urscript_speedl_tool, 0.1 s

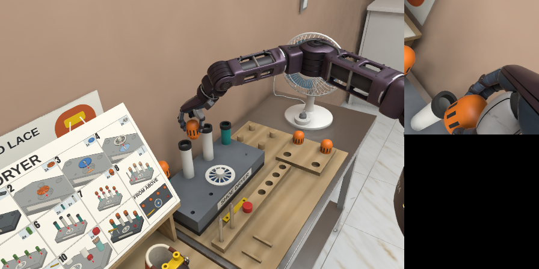R -69 529 799, 1 100 -1, -92 1 40, 35, tips 13 17 104, 20 64 105, 5 64 105, -8 35 47, -18 35 43. Base. Camera 794, -4 57 82, 100 8 0

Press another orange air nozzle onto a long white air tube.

speedl(in_tool([0.044, 0.072, 0.033, 0.00, 0.00, 0.00]), a=5)
rq_move(193)
set_thumb([0.000, 0.000, 0.000])
set_index([0.000, 0.000, 0.000])
set_middle([0.000, 0.000, 0.000])
set_ring([0.000, 0.000, 0.000])
set_little([0.000, 0.000, 0.000])
set_base([0.000, 0.000, 0.00])
